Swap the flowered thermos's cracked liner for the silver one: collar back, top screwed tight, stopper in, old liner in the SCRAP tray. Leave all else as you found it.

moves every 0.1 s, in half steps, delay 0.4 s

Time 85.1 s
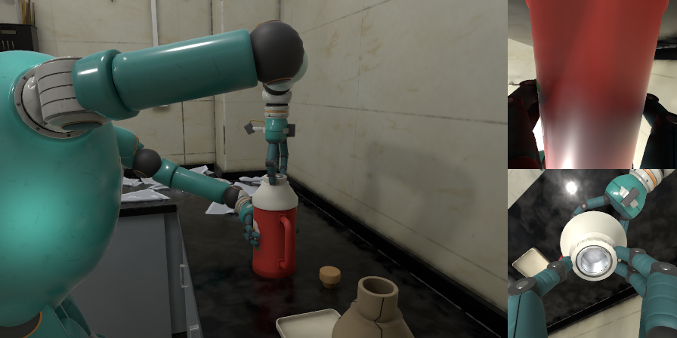C513 R513553471500600500538500592049t500468645i512534646m488534646e507486397 L513591471551517416585500552103t500560646i512440647m488441647e413557527

R502502502498610500500
R500502502498610500500
R502502500498610500500e498490502
R502502500498610500500
R502502500498610500500
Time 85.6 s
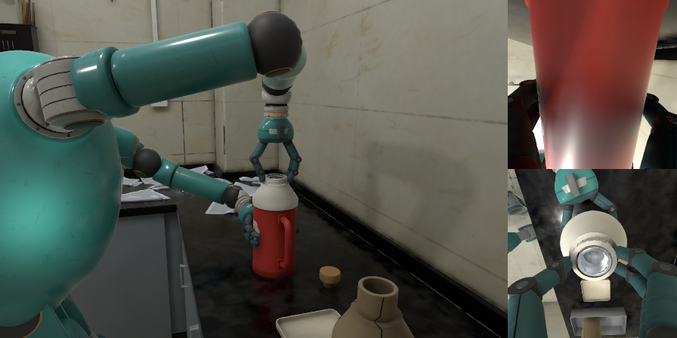C513 R513553472500600500600500504049t500468645i512534646m488534646e506483398 L513591471551517416585501552103t500560646i512440647m488441647e413557527

R502502500498610500500e496490503
R504502499498582500500
R502502500500536500500
R502502500500508500500
hold
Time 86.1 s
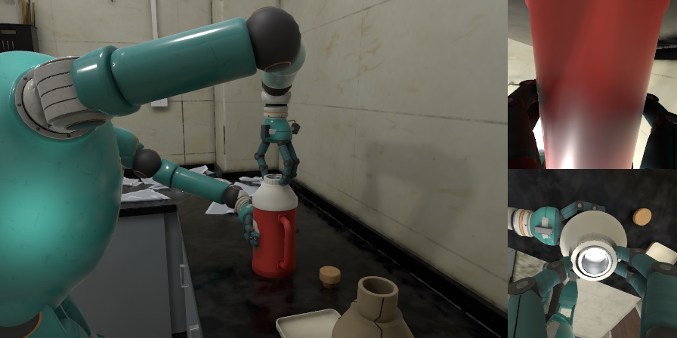C513 R513553472500600500554500416049t500468645i512534646m488534646e506480399 L513591471551517416585500552103t500560646i512440647m488440647e413557527

Rt500533487i500473493m500474493
Rt500517496i500487498m500487498
Rt500499500i500500501m500500501
Rt500498500i500502500m500502500
Rt500498500i500503500m500503500
Rt500499500
Rt500501500i500501500
